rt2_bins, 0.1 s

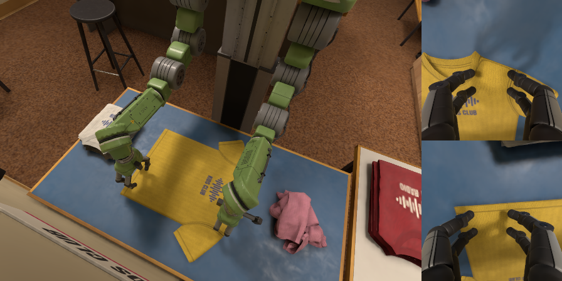R 570 -178 864, -1 0 -100, -100 3 1, 59, tips 18 -39 147, 18 36 146, -18 36 146, -18 -36 146. L 567 191 864, 0 0 -100, 100 -3 0, 57, tips 18 35 147, 18 -38 147, -18 -38 147, -18 38 147. Base. Camera 754 165 1615, -50 -18 -85, -42 91 6

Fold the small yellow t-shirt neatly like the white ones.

0 129 128 127 129 128 129 152 128 128 127 128 124 127 128 124 127 128 132 127 128 128 126 127 129 130 170 128 122 127 128 135 127 128 135 127 128 121 127 128 128 128
